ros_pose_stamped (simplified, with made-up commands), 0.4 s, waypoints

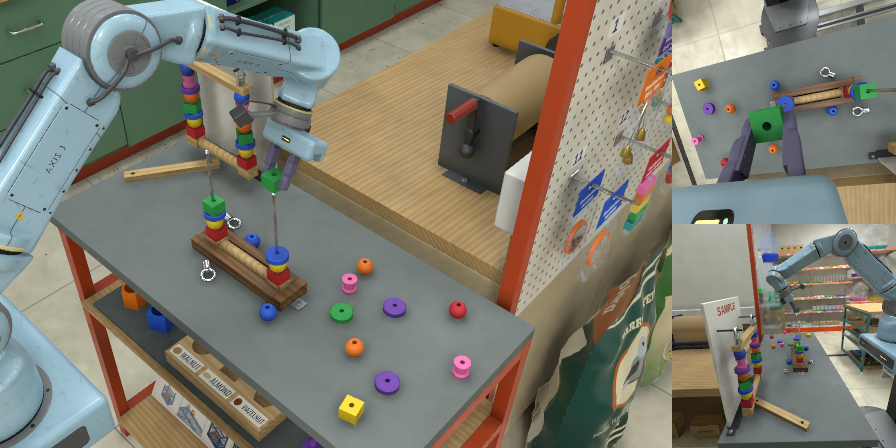R 566 -51 260, -50 -1 -87, 0 100 -1, 29. Camera -66 -765 963, 57 51 -65, 68 -73 2
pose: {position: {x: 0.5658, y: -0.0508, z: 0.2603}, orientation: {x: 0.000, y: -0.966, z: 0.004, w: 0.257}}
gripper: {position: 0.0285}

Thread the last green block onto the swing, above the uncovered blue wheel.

pose: {position: {x: 0.5642, y: -0.0487, z: 0.2009}, orientation: {x: 0.000, y: -0.966, z: 0.004, w: 0.258}}
gripper: {position: 0.0001}
